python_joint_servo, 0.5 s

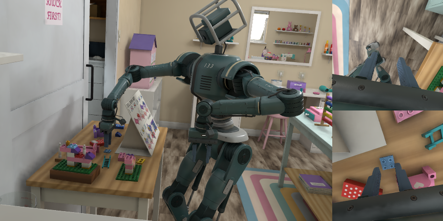R joints 78 37 -106 80 -96 65 84, 504 -217 46, 0 0 -100, 61 79 0, 30. L joints 68 83 -85 132 -104 80 108, 304 324 153, -1 1 -100, 85 -53 -1, 42. Torso joints 427. Base. Camera 1020 1299 638, -47 -85 -24, -88 47 8
right.servo_j([1.358, 0.642, -1.856, 1.401, -1.680, 1.139, 1.460])
right.gripper.move(0.030)
left.servo_j([1.180, 1.454, -1.483, 2.305, -1.808, 1.394, 1.889])
left.gripper.move(0.042)
torso.move(0.427)
base.move(0.000, 0.000, 0.000)

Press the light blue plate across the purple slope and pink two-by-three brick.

right.servo_j([1.321, 0.622, -1.861, 1.361, -1.695, 1.107, 1.448])
